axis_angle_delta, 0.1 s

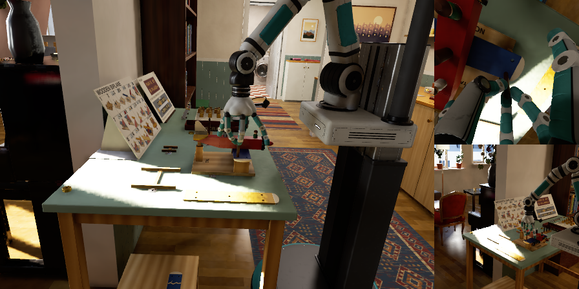R 427 138 135, -2 2 -100, 50 87 1, 6, tips 0 -11 146, 90 -29 145, 7 9 147, -7 8 146, -90 -29 144. Base. Camera 514 1087 455, -1 -94 -34, -100 0 4

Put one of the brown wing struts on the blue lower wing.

position: 0.0 0.0 0.0; gripper: 0.0; thumb: 0.0 0.1 0.0; index: 0.0 0.0 0.0; middle: 0.0 -0.1 0.0; ring: 0.0 -0.1 0.0; little: 0.0 0.0 0.0
base: 0.0 0.0 0.0
